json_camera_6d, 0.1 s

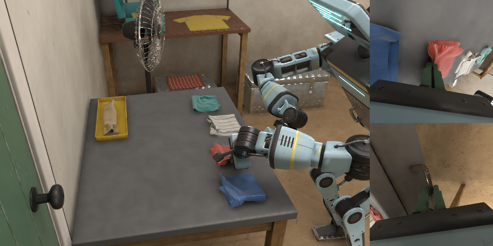R 305 137 1425, -54 76 37, 82 39 41, 12. L 170 128 1248, -8 36 93, -14 -93 34, 3. Base. Camera 1554, -2 -85 -53
{"right": {"position": [0.305, 0.137, 1.425], "rotation": [-0.166, -0.523, 0.836, 0.824, 0.393, 0.409], "gripper": 0.012}, "left": {"position": [0.170, 0.128, 1.248], "rotation": [-0.986, 0.105, -0.127, -0.143, -0.928, 0.343], "gripper": 0.003}, "base": [0.000, 0.000, 0.000]}

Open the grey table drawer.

{"right": {"position": [0.306, 0.137, 1.425], "rotation": [-0.165, -0.523, 0.836, 0.824, 0.393, 0.409], "gripper": 0.000}, "left": {"position": [0.170, 0.128, 1.248], "rotation": [-0.986, 0.105, -0.127, -0.143, -0.929, 0.342], "gripper": 0.004}, "base": [0.000, 0.000, 0.000]}
